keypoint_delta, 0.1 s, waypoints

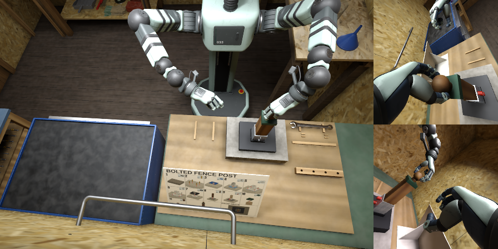R 52 779 395, 50 79 -36, 65 -61 -45, 20, tips 14 17 90, 14 62 92, 5 36 62, -8 34 56. L 264 771 359, -1 100 1, 88 0 48, 43, tips 12 -11 104, 20 -67 105, 5 -66 105, -8 -34 48. Base. Camera 1136, -8 92 39, 100 9 0

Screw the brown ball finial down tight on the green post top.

R501499500495504503501499498t500500500m500500500r500500499 L499500501490500529513501471t500504500i500496500m500494500r500501505 B500500500
